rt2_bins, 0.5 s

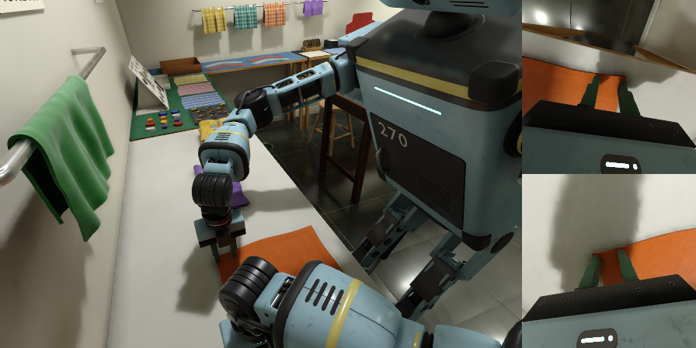R 550 -68 795, 0 0 -100, -100 -2 0, 33. L 541 182 796, -1 0 -100, 100 2 -1, 33. Base. Camera 585 399 1349, -25 -79 -56, -94 33 -5

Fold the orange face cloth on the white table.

0 125 128 128 128 130 128 197 125 128 129 129 127 128 205 128 128 128
